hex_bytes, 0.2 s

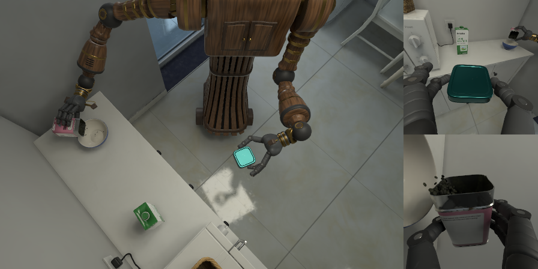R -615 1104 422, -22 -2 -98, 8 -100 0, 68, tips 0 -49 145, 23 36 147, 0 36 147, -23 37 147. L 178 1034 259, -88 35 -33, -36 0 93, 74, tips 0 46 145, 23 -77 145, 0 -46 146, -23 -77 145. Camera 1249, 0 95 32, 100 0 0

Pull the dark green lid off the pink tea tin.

8328197E07BF7F86D79588008008008008008008008008008008008008097FC8177FA800802874800800800800800800800800800800800800
